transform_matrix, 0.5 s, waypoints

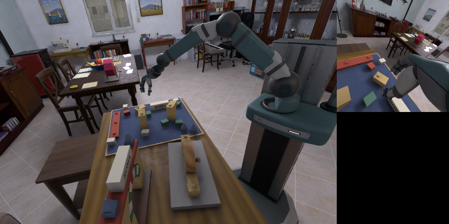R 353 -642 167, 31 0 -95, 0 -100 0, 56, tips 15 11 125, 21 82 126, 4 83 126. Base. Camera 832 183 589, -52 -67 -53, -75 66 -9
matrix: 0.952 -0.002 0.307 0.353 -0.002 -1.000 0.002 -0.642 0.307 -0.003 -0.952 0.167; gripper: 0.056; thumb: 0.015 0.011 0.125; index: 0.021 0.082 0.126; middle: 0.004 0.083 0.126
base: 0.000 0.000 0.000

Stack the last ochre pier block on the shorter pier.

matrix: 0.938 -0.038 0.344 0.381 -0.036 -0.999 -0.011 -0.697 0.344 -0.002 -0.939 0.115; index: 0.021 0.083 0.126
